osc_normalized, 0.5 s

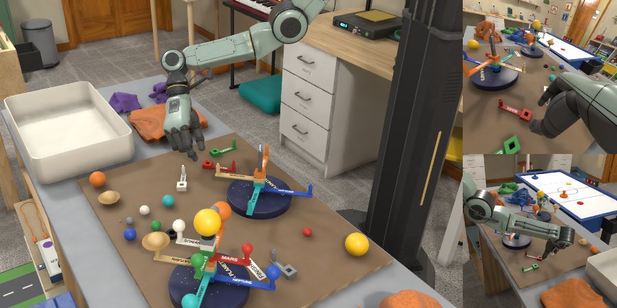R 607 101 823, -34 16 -93, 43 90 0, 22, tips 20 28 149, 20 85 150, 8 52 90, -13 49 80. Base. Camera 691 1274 1543, -13 -84 -53, -99 16 0

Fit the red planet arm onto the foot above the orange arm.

[-0.039, 0.020, -0.041, 0.000, 0.003, 0.010, 0.63, 0.000, 0.000, 0.000, 0.000, 0.000, 0.000, 0.000, 0.000, 0.000, 0.000, 0.000, 0.000, 0.000, 0.000, 0.000]
